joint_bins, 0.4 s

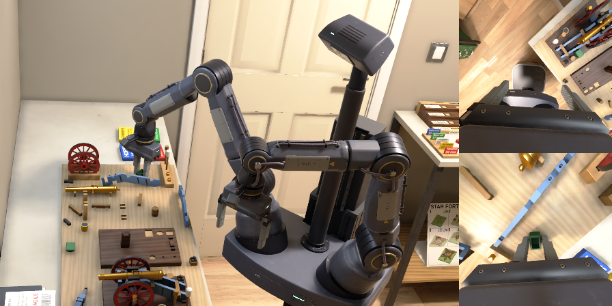R joints 80 13 -11 99 4 48 -93, 63 -616 29, 0 0 -100, 1 -100 0, 28. L joints -49 31 0 78 -13 86 51, 371 -65 251, 0 0 -100, 0 -100 0, 110. Torso joints 477. Base. Camera 1512 482 1208, -76 -41 -50, -54 83 14

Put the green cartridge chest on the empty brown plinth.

128 128 128 129 128 128 127 0 128 128 128 128 128 128 128 255 128 128 128 128
